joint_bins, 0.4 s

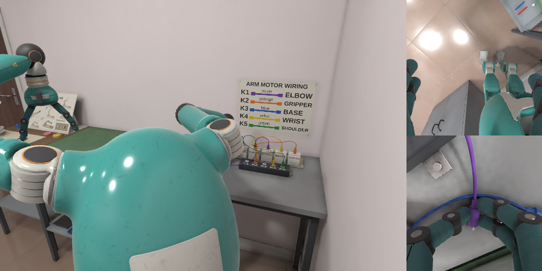R joints 104 18 127 77 85 70 2, 485 -503 836, 0 0 -100, -28 96 0, 6, tips 0 -12 145, 12 11 146, -12 11 146. L joints 115 82 -61 112 -58 109 -27, 366 244 1179, 0 0 -100, 0 -100 0, 126, tips 0 75 145, 12 -74 147, -12 -74 147. Torso joints 462. Base. Camera -541 104 1453, 85 -39 -36, -42 -91 -1

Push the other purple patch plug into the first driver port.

133 127 125 133 126 130 125 0 128 129 127 128 127 128 128 127 128 128 129 128 128 128 128 128 255 128 128 128 128 128 128 128 128 128 128 128 128 128
